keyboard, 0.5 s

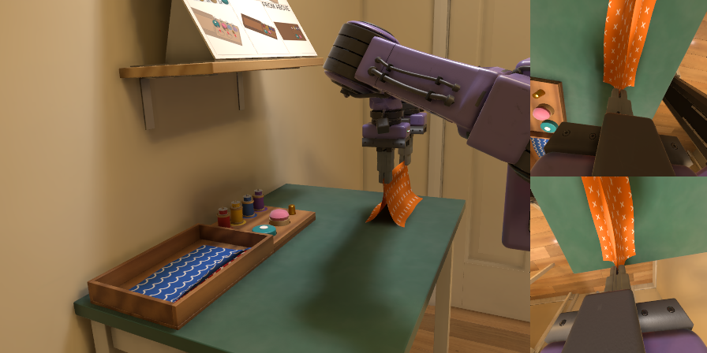R 355 265 1154, -1 100 0, -87 -1 49, 2. L 260 265 987, 0 100 1, 87 0 -49, 2. Base. Camera 373, -1 24 97, 100 5 0

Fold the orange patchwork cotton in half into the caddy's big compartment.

R> a44 r48 s37 i1 j3 x2 L> a44 r48 s37 i2 j3 x2
